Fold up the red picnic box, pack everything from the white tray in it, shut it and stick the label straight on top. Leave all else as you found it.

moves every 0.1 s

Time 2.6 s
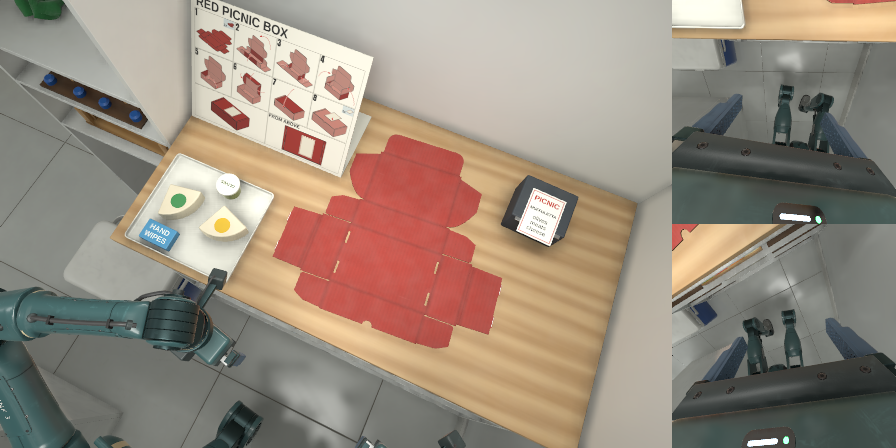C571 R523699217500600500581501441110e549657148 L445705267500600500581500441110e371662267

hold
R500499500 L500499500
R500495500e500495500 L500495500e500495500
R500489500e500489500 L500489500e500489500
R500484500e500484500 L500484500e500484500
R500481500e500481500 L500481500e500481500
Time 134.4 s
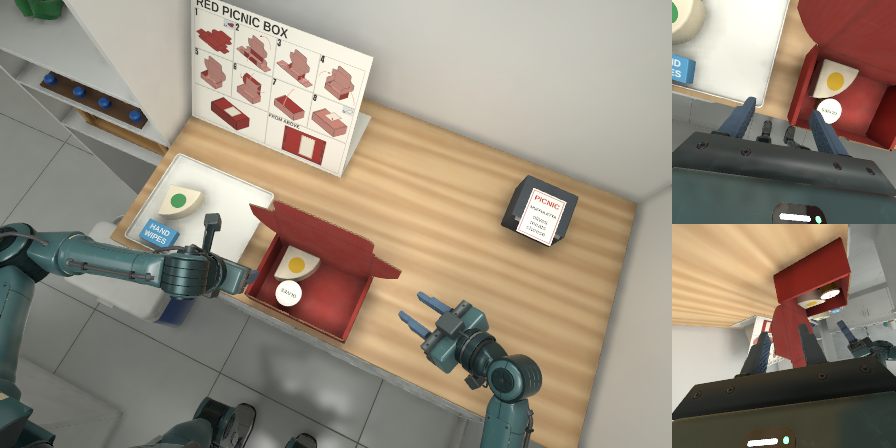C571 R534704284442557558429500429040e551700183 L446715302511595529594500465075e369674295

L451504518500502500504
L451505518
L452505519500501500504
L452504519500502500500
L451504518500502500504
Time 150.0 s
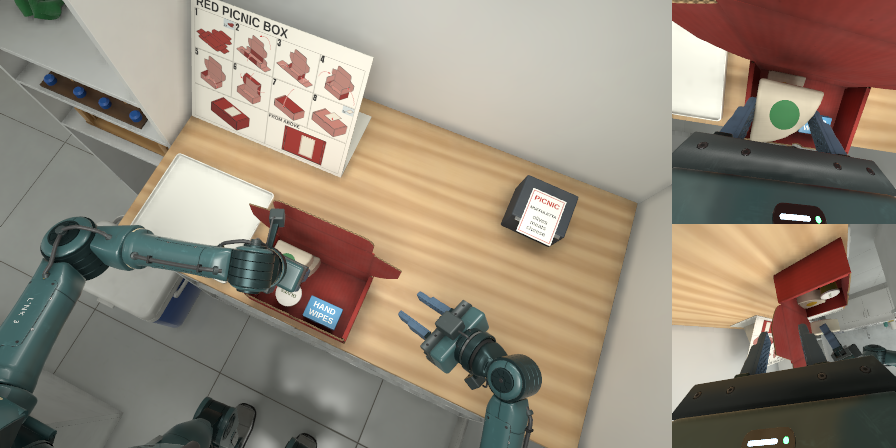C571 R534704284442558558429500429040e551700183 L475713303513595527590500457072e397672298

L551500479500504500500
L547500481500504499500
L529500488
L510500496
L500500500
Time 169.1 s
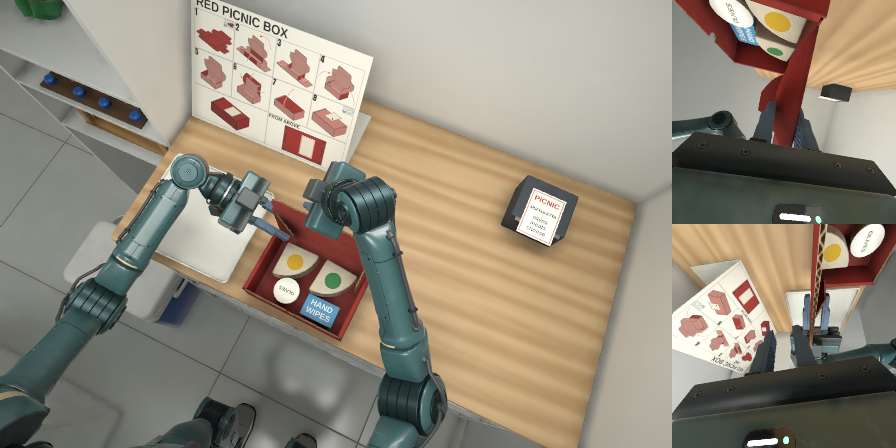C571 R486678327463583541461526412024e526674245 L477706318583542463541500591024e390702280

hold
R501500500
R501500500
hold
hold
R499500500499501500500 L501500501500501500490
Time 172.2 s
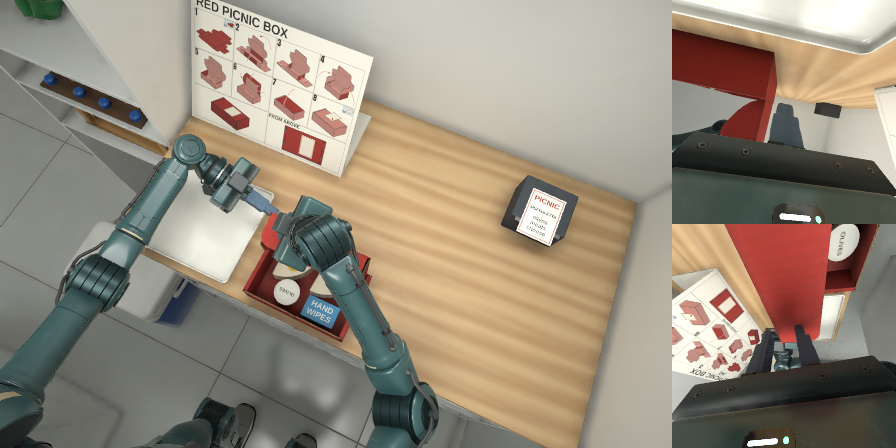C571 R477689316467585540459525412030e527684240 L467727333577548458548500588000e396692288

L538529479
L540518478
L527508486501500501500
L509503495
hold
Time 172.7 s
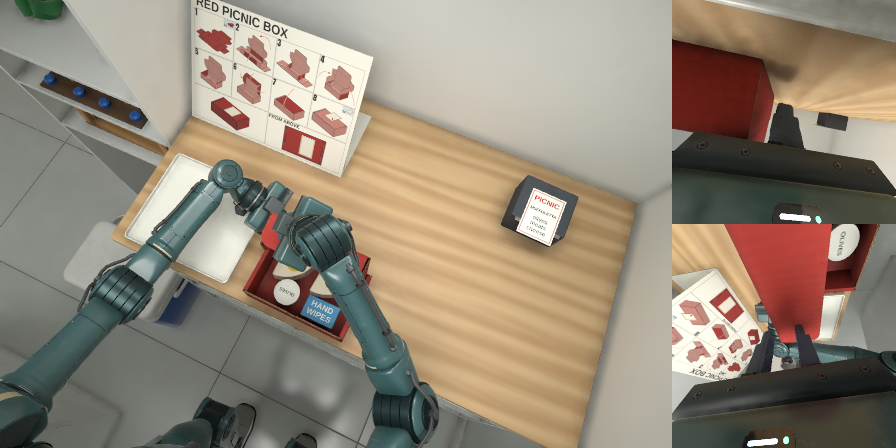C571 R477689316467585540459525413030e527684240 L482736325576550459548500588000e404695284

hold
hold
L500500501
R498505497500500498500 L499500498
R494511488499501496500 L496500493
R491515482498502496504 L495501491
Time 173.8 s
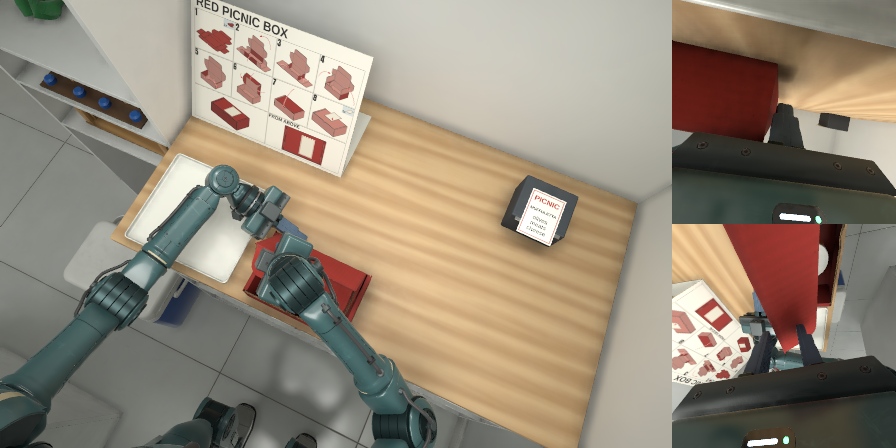C571 R471697303473587542459529413034e528692233 L481736323576550459548500588000e401699282

R494525488504500498504
R495527491505500497500
R497527493505500497505
R498528495505500497500
R499528496504501498508 L500500500
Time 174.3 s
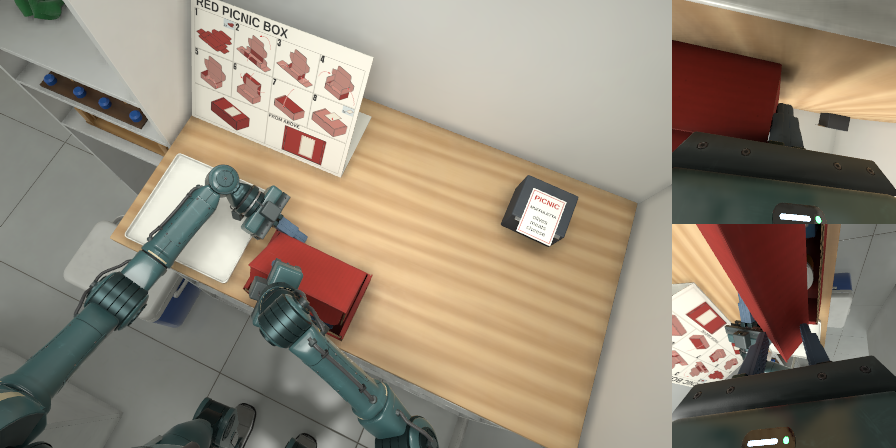C571 R468710297476584550461539416044e529700224 L481736323576550459548500588000e401699282

R500530498
R500524500
R502514501500500499497
R502505502
hold
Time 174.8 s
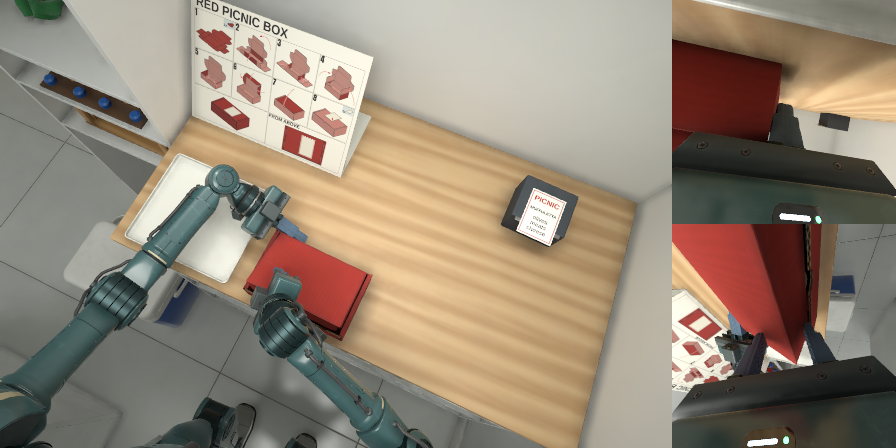C571 R467719295477583551461541417052e529704219 L481736323576550459548500588000e401699282

R502502502500500500490
R502502502500500500490
R501502501499500500507
hold
hold
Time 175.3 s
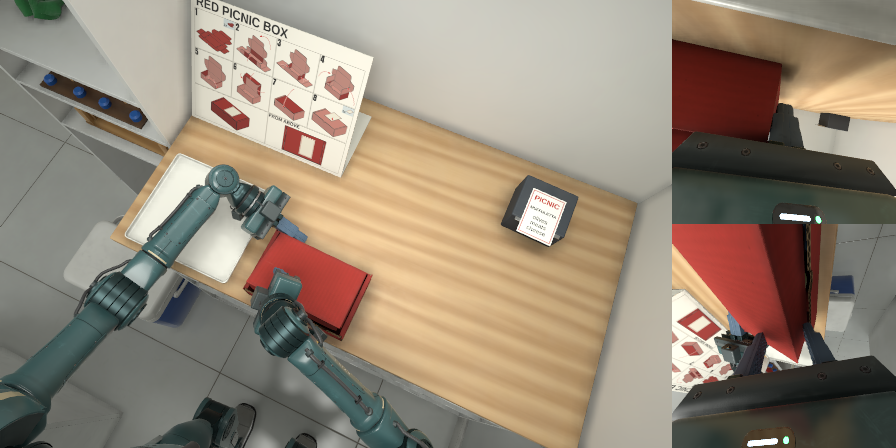C571 R467719295477583551461540417053e529704219 L481736323576550459548500588000e401699282

hold
R503502497500501500512e505499498
R505504492499501500525
R505504489498500500500
R503504488497500501511 L498499502
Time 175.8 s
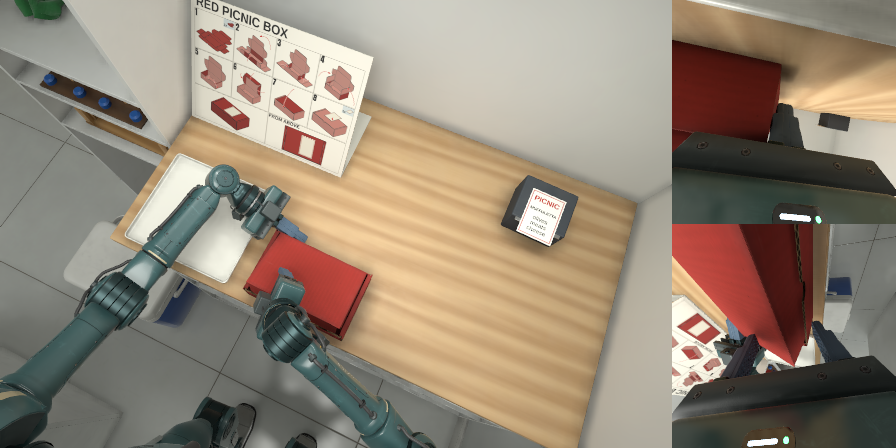C571 R469720292477584550461539417078e531704217 L481736323576550459548500588000e400699282

R500508489495500503500 L486495514
R498513491492500504500 L474489526
R497518493492500504500 L467482528499499499500
R498518495494500503500 L466476521500499500500
R499511497496500501500 L471474511503499506500
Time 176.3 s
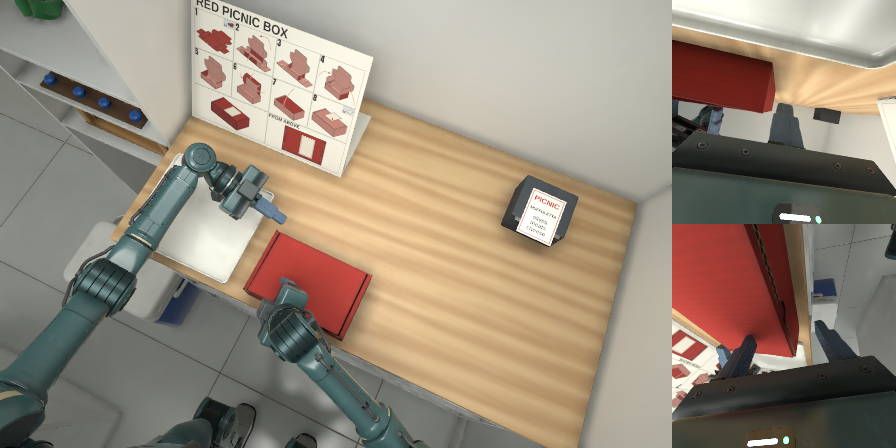C571 R468726288472587541459528413082e531706214 L469730332577549459547500588000e395693287

L478475502506500512500
L485479495507499514500e477500501
R500501500 L490482492508499515500e480498502
L493484491508499515500
L493484491508498515500
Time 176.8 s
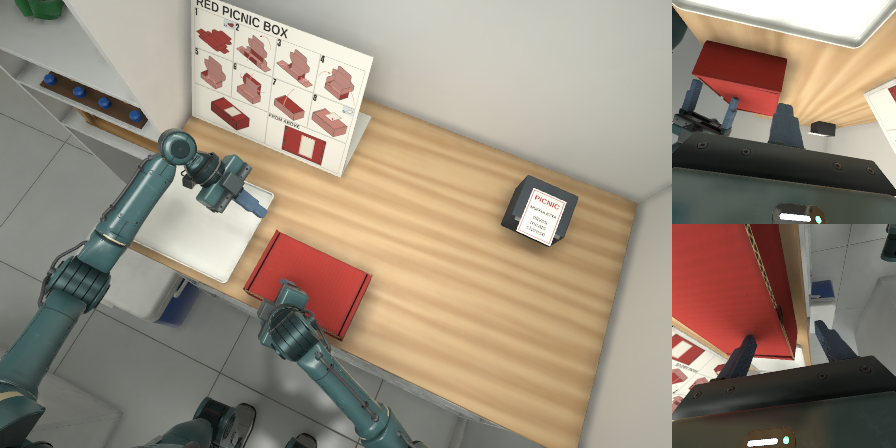C571 R468728288472588539459526413082e531706214 L460717331562572468545500589000e384693288

L492483492507498514500
L492483492507499514500
L492483492508499515500
L493484492507499514500e497485509
L495490496504499509500e497488507
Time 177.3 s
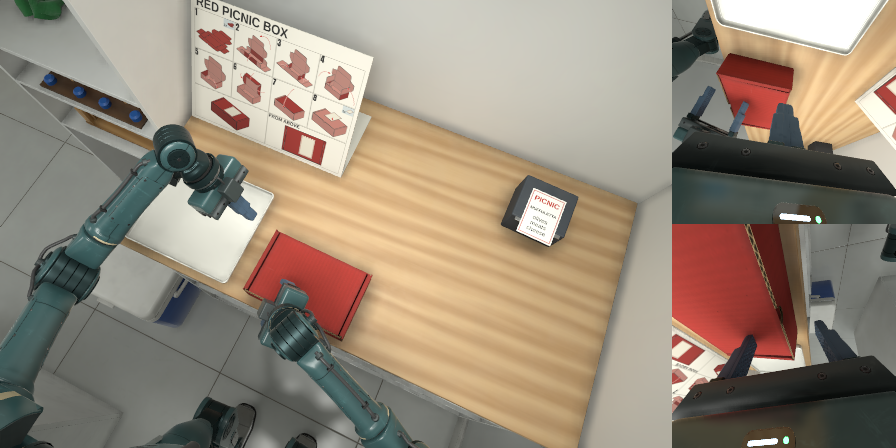C571 R468728288472588539459526413082e531706214 L456708326541589481543500590000e381688291

L498497499
L500500500
hold
R500498500
R500486500
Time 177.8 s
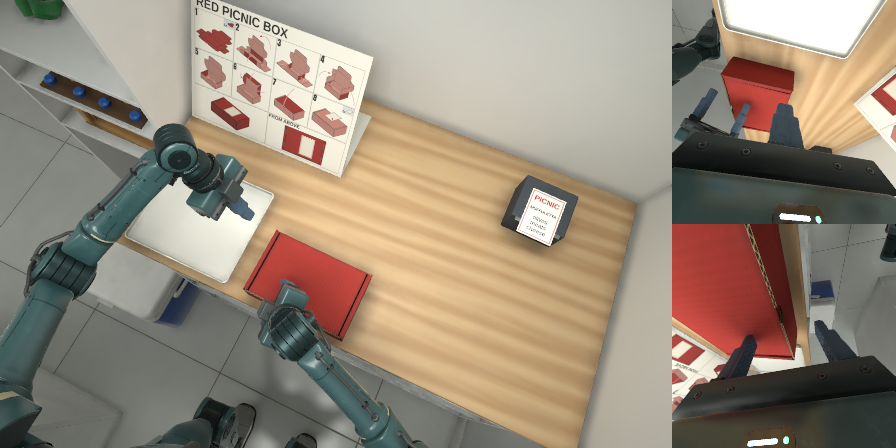C571 R468728288472588539459526413081e531706215 L455707326538591482542500591000e381686292

R501472501
R505466501502501499500e505487513
R513469502503502497493
R531482504507503493500
R546495506510505490492
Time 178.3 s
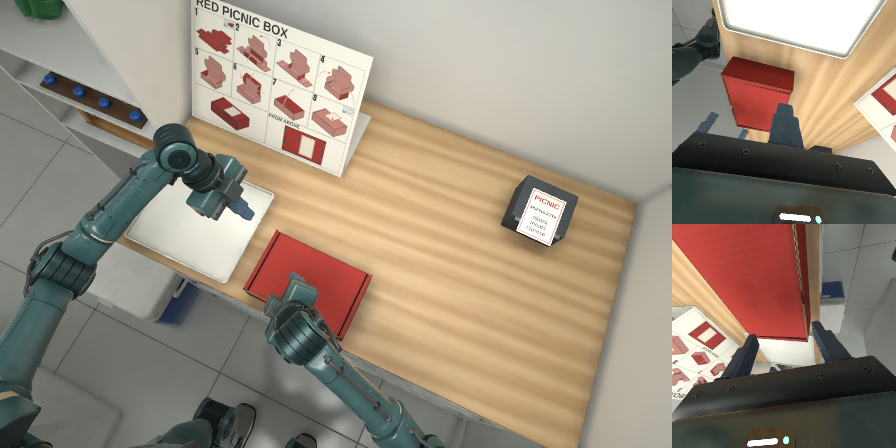C571 R477714289480586547458535416070e535701218 L455707326538591482542500591000e381686292

R553502507512506489500
R554503507512506488495e526493472
R555503506512506487500e525492471
R554502506512506488494e521492470
R554502506512506488500e518493470
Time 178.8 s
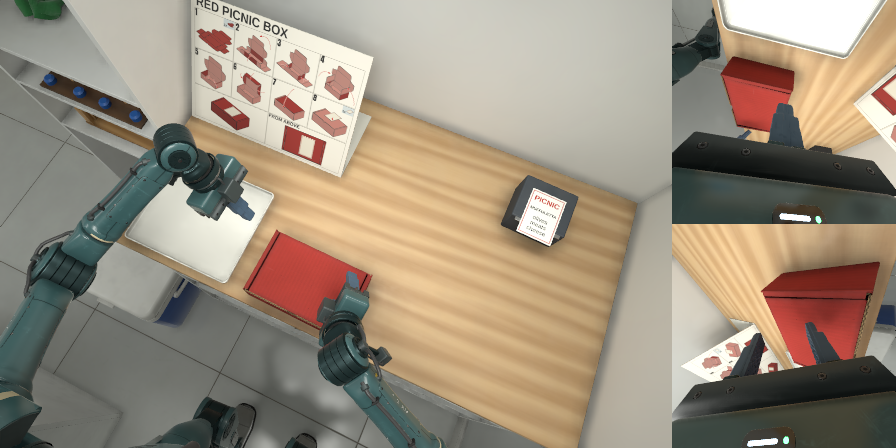C571 R506715294504575566460562432058e548698203 L455707326538591482542500591000e381686292

R554501506512506488494e516493471
R554502506512506488500e513494471
R554501506512506488495e507498472
R553501505513507488500e500505473
R553501505513507488494e495510475
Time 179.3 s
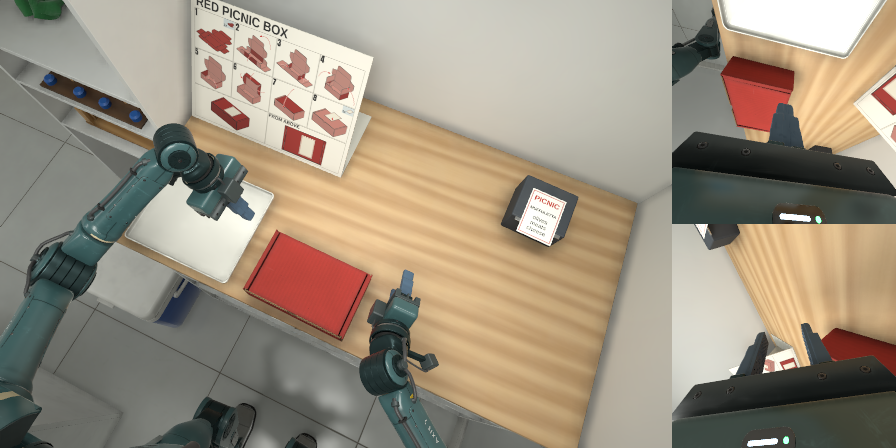C571 R532715297524557579468581451047e554696188 L455707326538591482542500591000e381686292

R553500505512506488500e489515477
R553500505512506487495e483520481
R553501504512506487500e479522485
R553501504512507488495e475523491
R553501506512507488500e471525499
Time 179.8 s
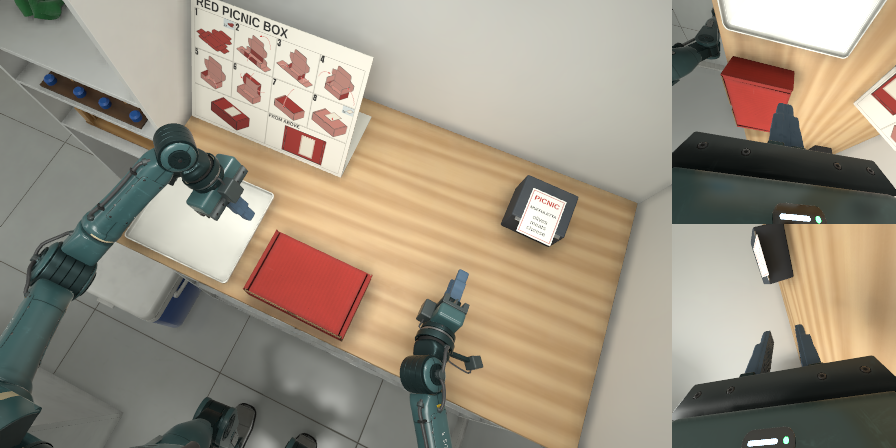C571 R564715300545528585486596476031e545706179 L455707326538591482542500591000e381686292

R550505508512506489500e467526509
R541517515508504492500e465525522
R529528520504502496500e469518531
R514521516502501499500
hold
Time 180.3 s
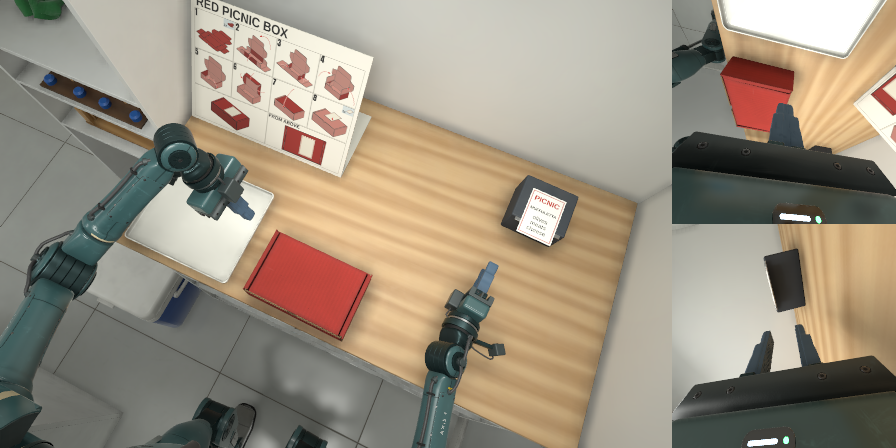C571 R580724307551514585495599487031e530715188 L455707326538591482542500591000e381686292

hold
R499499501
hold
B504495500
B511487500
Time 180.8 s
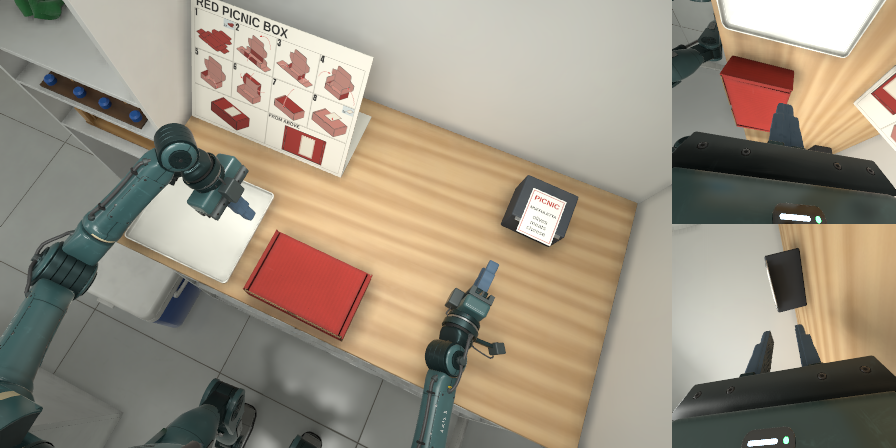C571 R581723308551514585494599487031e531716189 L456707326539590482542500591000e382686292

B518479500
B522474500
B522473500
B519476500
B513484500
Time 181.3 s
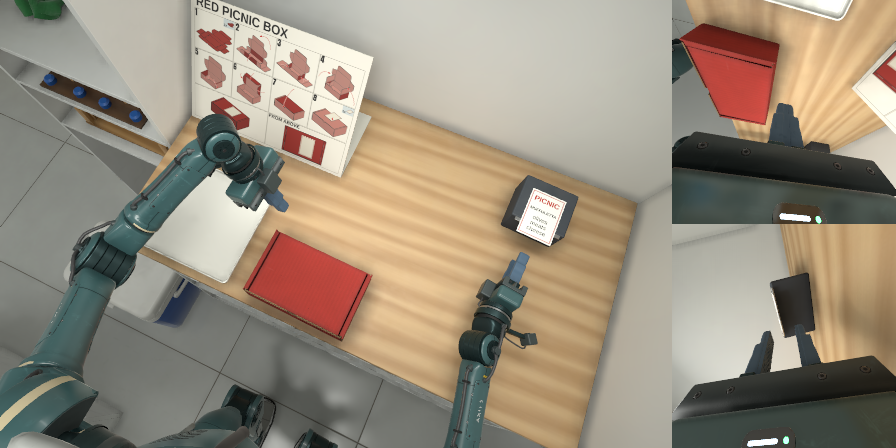C571 R596724312551514585494599487031e546716194 L472707331538591482542500591000e398686297

B506493500
hold
hold
hold
hold
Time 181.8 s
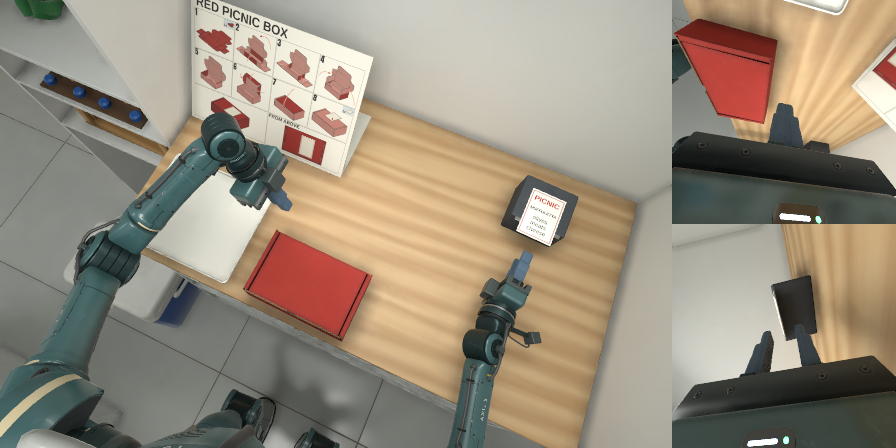C571 R598724313551514585494599487031e549716194 L474707332538591482542500591000e400686297

hold
hold
R508501515500500500494 L514505503500494500500
R517502530500501500500 L529510506500489500500
R518501533500501500495 L536513507500487500500
R514501526 L533512506500487500500
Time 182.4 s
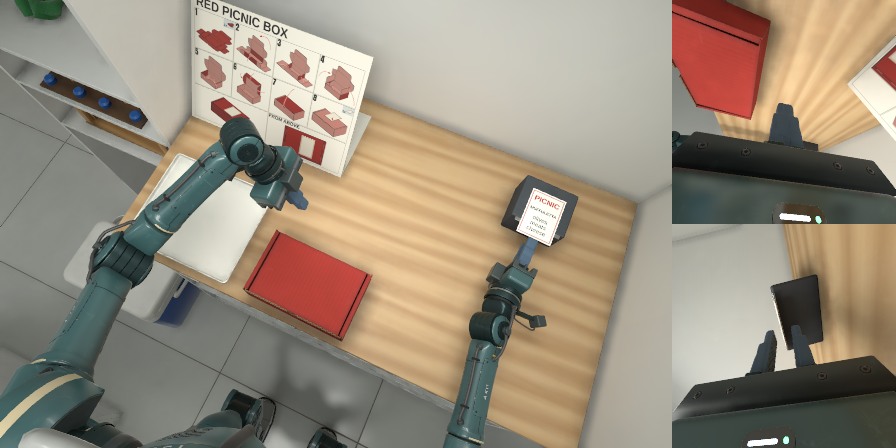C571 R603724323552514584494599487022e548713206 L484711334540591487530500595000e407687297

R508499514 L520507503500492500500
hold
R500500500
R500500500500500500492
hold
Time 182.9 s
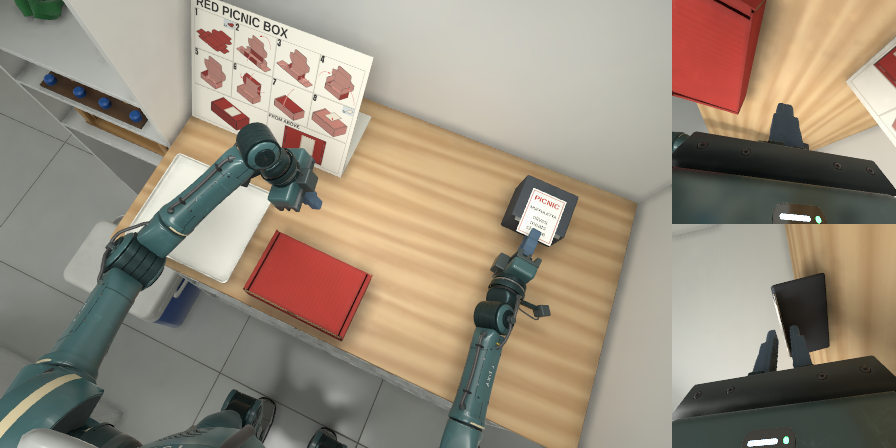C571 R605724326552514584494599487014e548712211 L489712335541591490524500597000e410687297

R500500500500500500494
hold
R500500500500500500497
hold
R500499499499500500497
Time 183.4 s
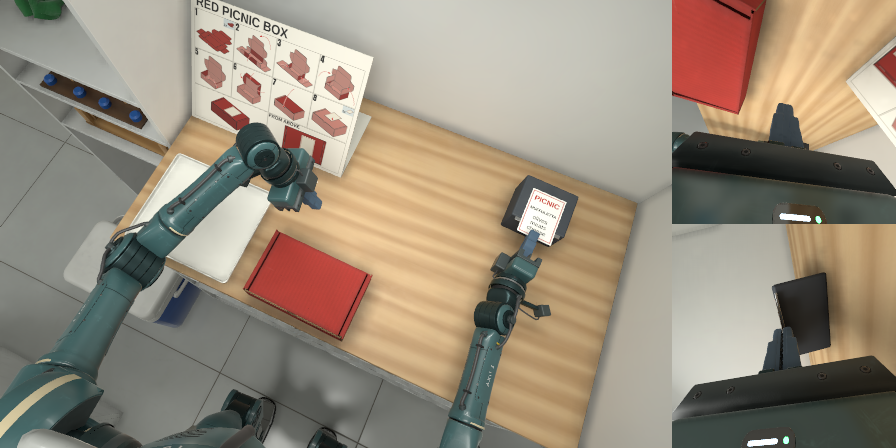C571 R605723326552513584494599488001e548712211 L489712335541590490524500597000e410687297

R499491497497500502500
R497483493494500503500e533485482
R492470486494500503500e536482475
R485466482495499503500e529484475
R469475484496498502500e514494478
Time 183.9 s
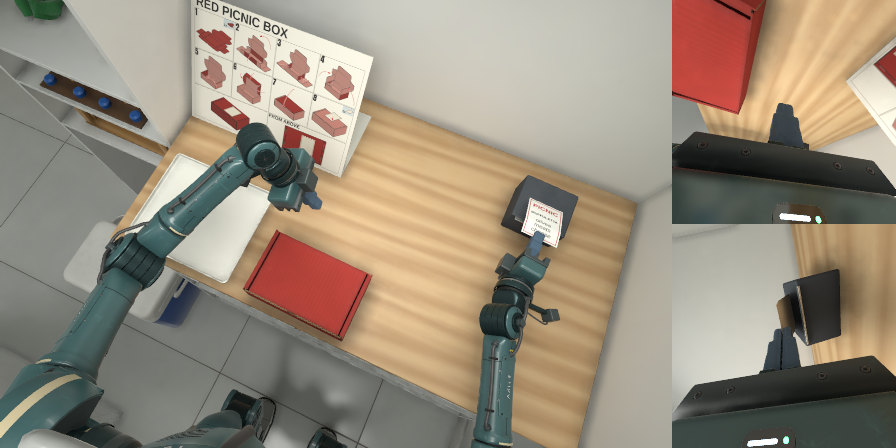C571 R603714322552521583491598481000e561705202 L489712335541590490524500597000e410687297

R455486488498497501500e500504483
R447494492499496500500
R446498494500496500500
R446501495500496500500e481515495
R446502495501497500500e481514496
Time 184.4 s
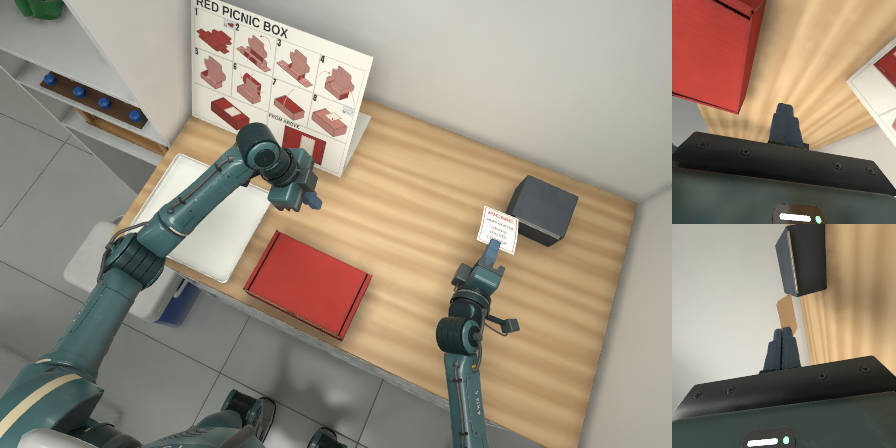C571 R575709316545525586491597477000e556711195 L489712335541591490524500597000e410687297

R445501495501496500500
R445501495500496500500
R446501495500496500500
R446502495500496500500e476512500
R446502494500496500500e477511501
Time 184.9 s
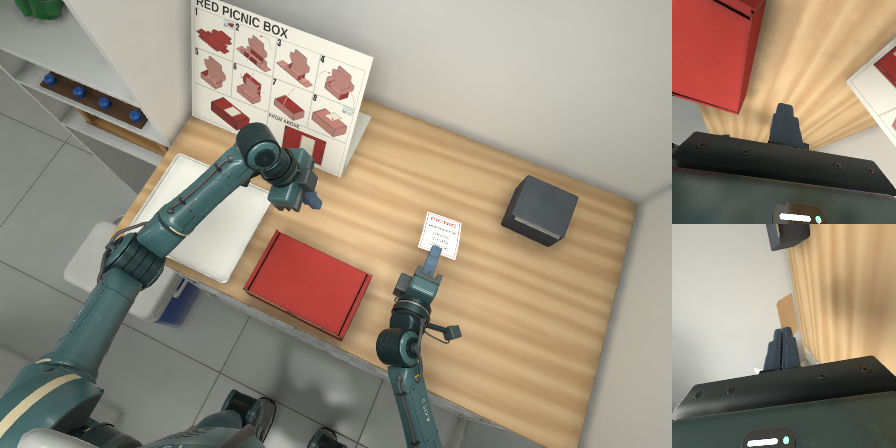C571 R549710313540524588492597477000e544718194 L489712335541591490524500597000e410687297

R446501494500496500500e475511502
R445502495500496500500e472510502
R445501495500497500500e471508502
R445501495500497500500e470507502
R450501495500496500500e473506502
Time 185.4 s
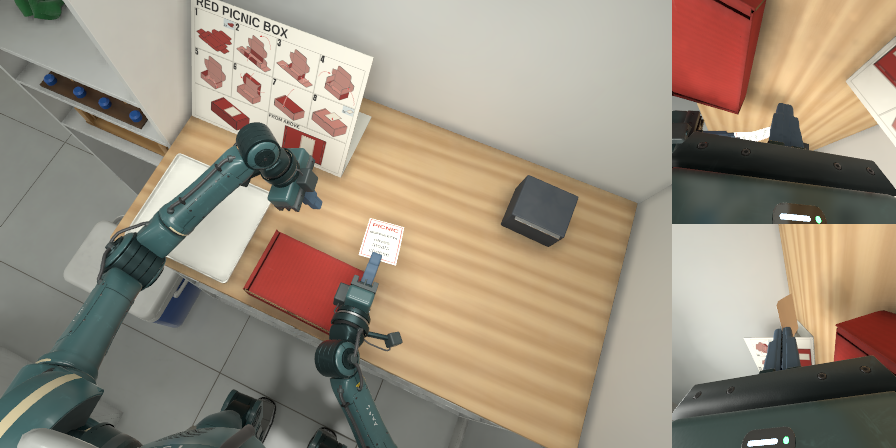C571 R516711309534524591494597476000e529723195 L489712335541591490524500597000e410687297

R469501497e483504501
R489501499e494502500
hold
hold
hold
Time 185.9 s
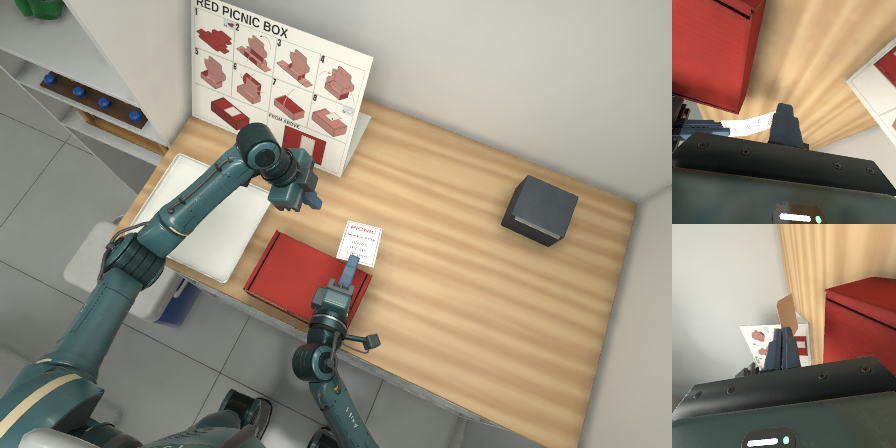C571 R508711308531524592495597476000e524724195 L489712335541591490524500597000e410687297

B497504498
B494509494
B489516489
B485521485
B482527482
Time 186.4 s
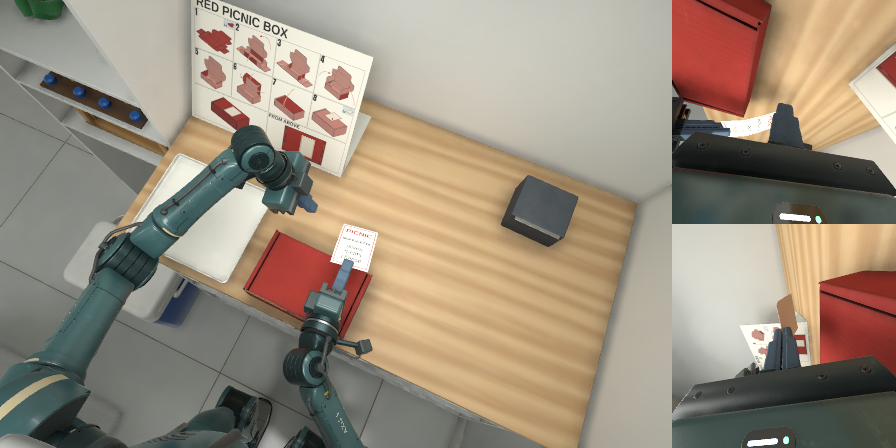C571 R505711305534524591494597476000e517724192 L486713332541591488527500596000e406687297

B479531480
B477534478
B476535476
B476536476
B477535476
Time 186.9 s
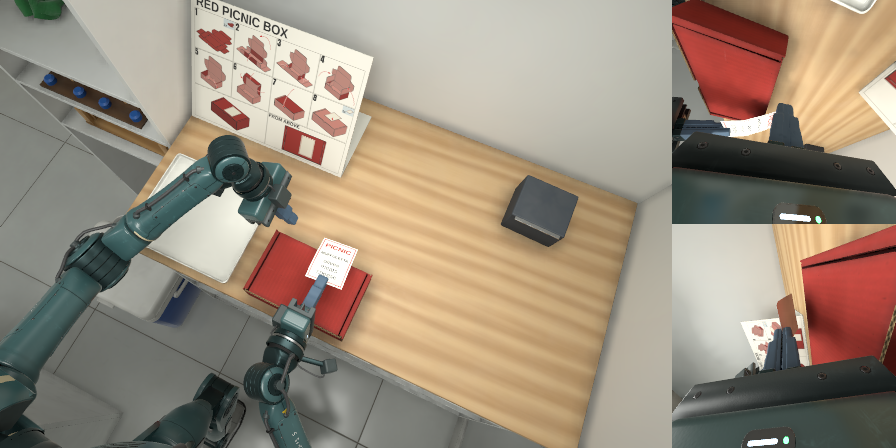C571 R492711296541524588492597477000e495724183 L475712326540591485535500594000e393687297

B478533478
B480530480
B483525483
B486520486
B490514490
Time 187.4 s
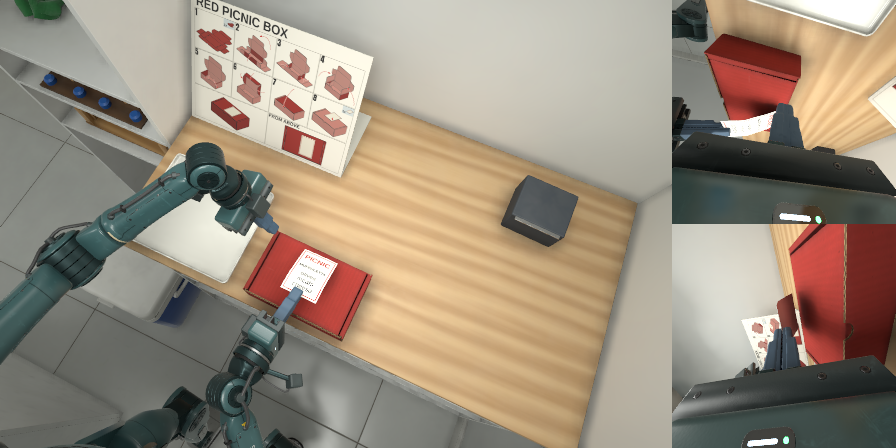C571 R481711290548524585491597477000e476724177 L466712321539590482541500591000e383687298

B494508494
hold
hold
hold
hold
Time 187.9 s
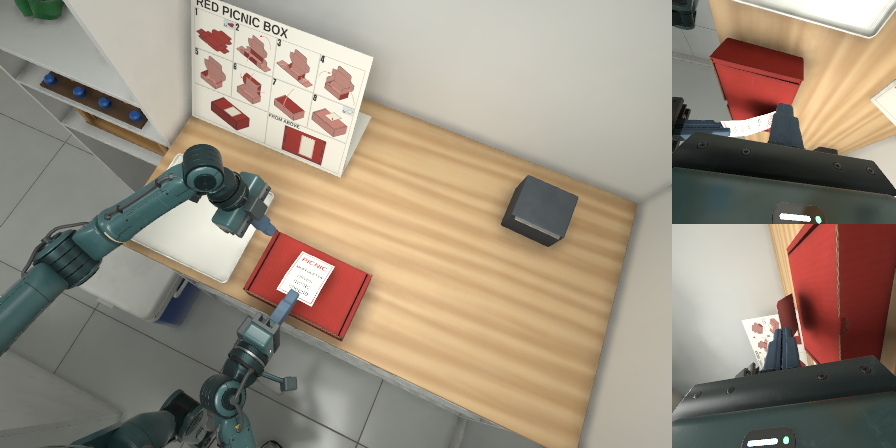C571 R480711290548524584490597478000e474724176 L465712320538591482542500591000e381687298

hold
R501509501 L516504492
R503518502 L531508485
R502521500 L538510481
R500517498 L538509482
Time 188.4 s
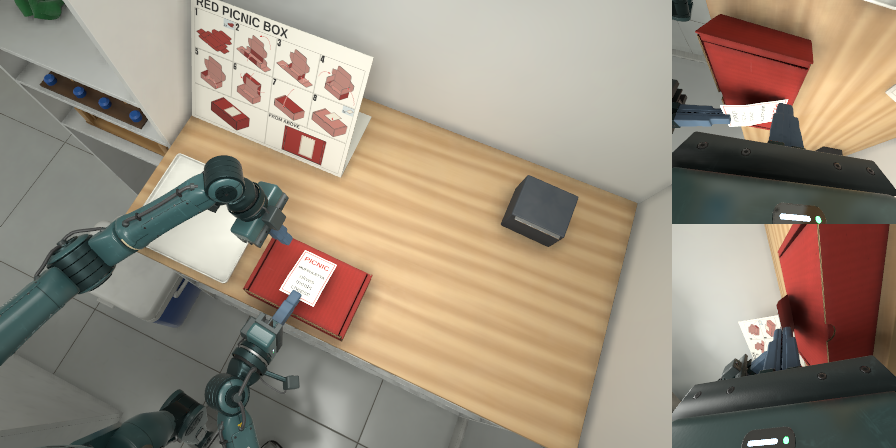C571 R480716290549524584490597478000e473724174 L474715316538591482542500591000e390687295

R497515497 L536510482
R498513496 L533512484
R499508497 L522516489
L510518495
L502515500500499500500
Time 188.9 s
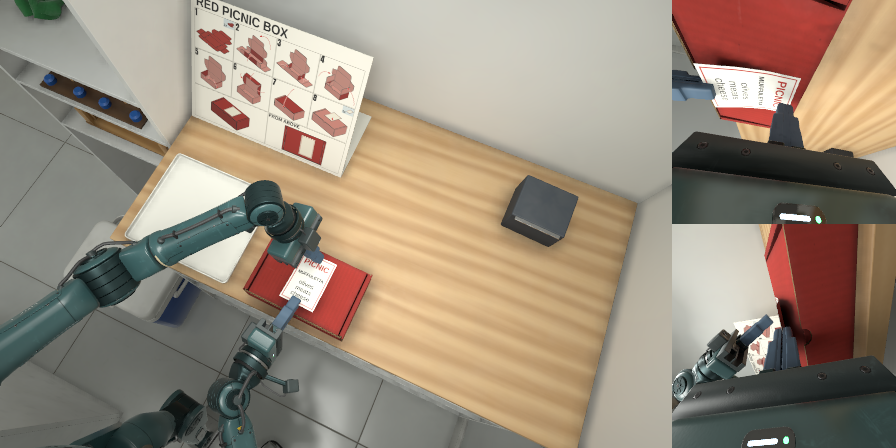C571 R480722289548524584490597478000e472724171 L490723309538591482542500591000e401686290

L500511500
R500500500 L500509500
L500508500
L500505500
hold
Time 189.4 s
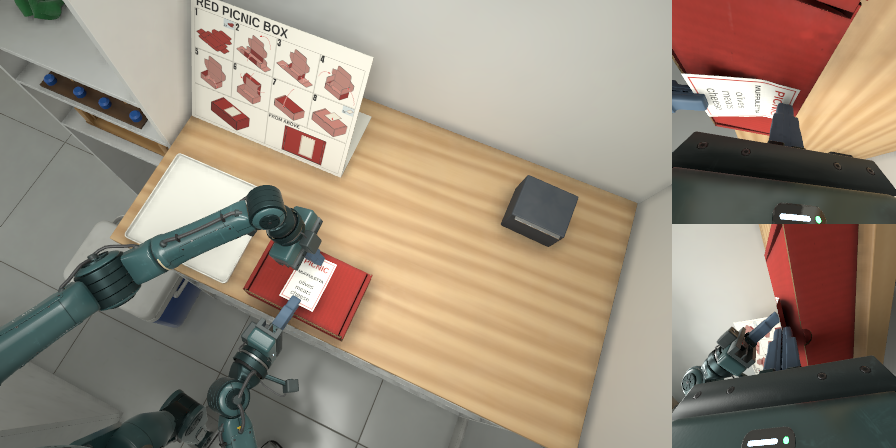C571 R480722289549524584490597478000e472724171 L490726309539590482542500591000e401688289

hold
R500497500501500501514e504499501
R500495500
R500496500500500500500
hold
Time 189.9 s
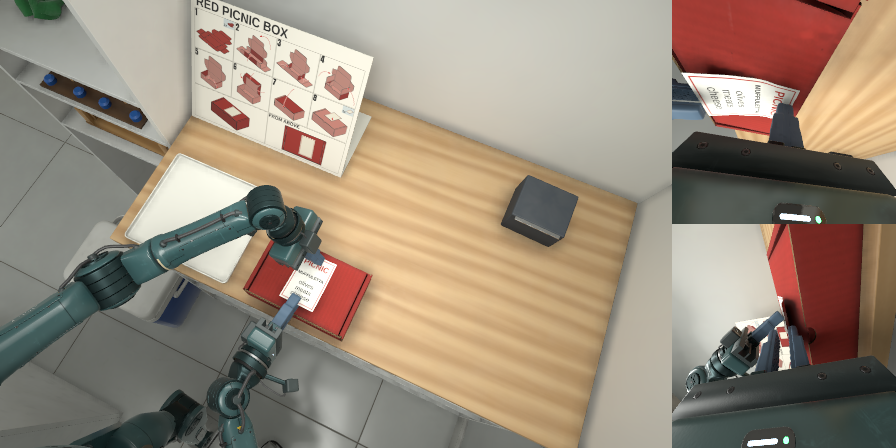C571 R480721289548524584490597478014e473724172 L490726309539590482542500591000e401688289

R500500500
R499500498500499500500
R494499488500496501500
R489501477501493502500
R489511475501490502500
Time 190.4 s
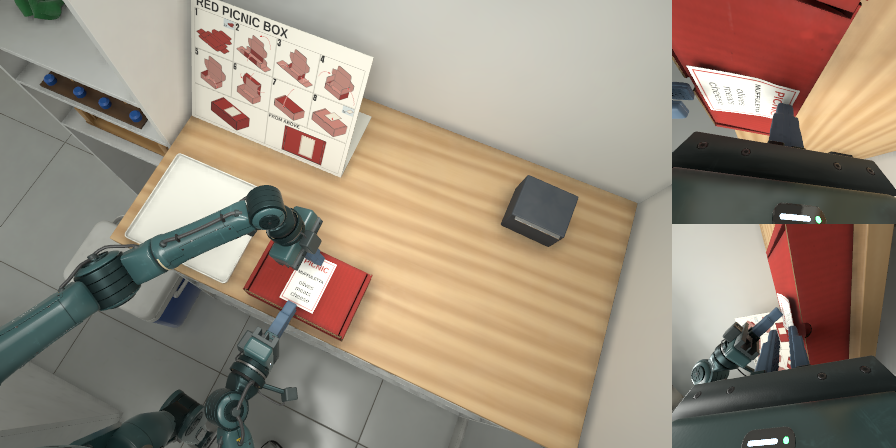C571 R477720283544524587490597478014e474724166 L490726309539590482542500591000e401688289

R491522482501488503500e519493468
R498528495501491502500e509496482
R503527506e490502495 L499504499
R503517507e485503501 L495504492
R501507503 L491504484
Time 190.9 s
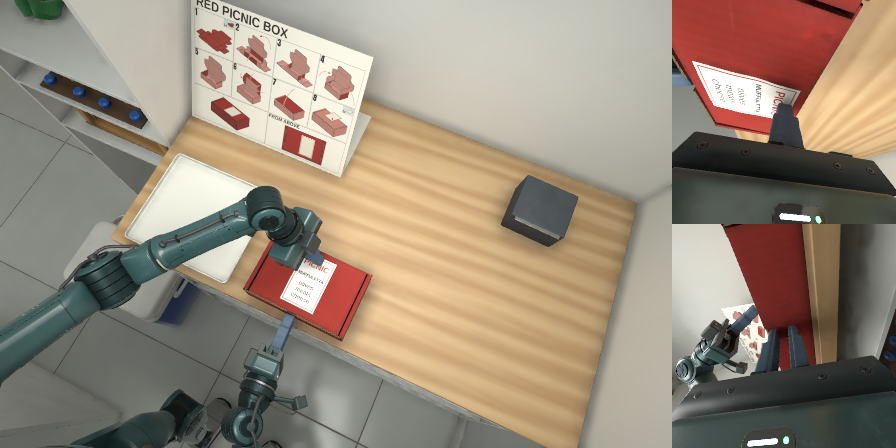C571 R476732281532524592490597478014e475723157 L489726308539590483541499591000e400689289

L489504479
L489504477e487512499
L489504477
L489504478
L490503478
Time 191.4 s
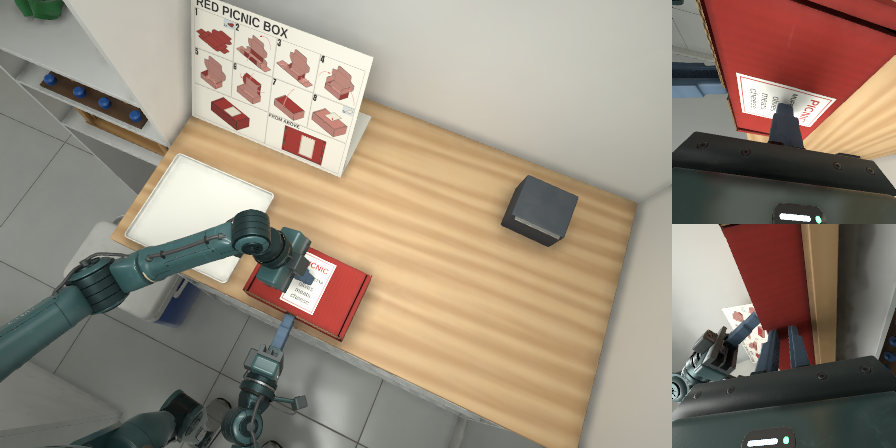C571 R476732280532524592490597478014e475723157 L485726298539590483541499591000e393695288

L489503478
L489503478
L491503480
L494502487
hold
